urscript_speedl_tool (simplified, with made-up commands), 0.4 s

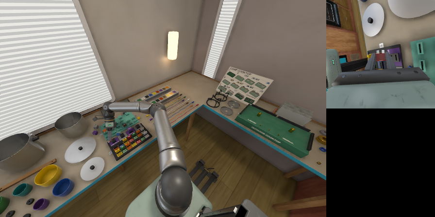R -379 684 419, -1 77 -63, -47 56 68, 27. Base. Camera 773, 0 68 73, 100 0 0

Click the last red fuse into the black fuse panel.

speedl(in_tool([-0.175, -0.058, -0.031, -0.01, -0.51, 1.63]), a=5)
rq_move(255)
set_base([0.000, 0.000, 0.000])
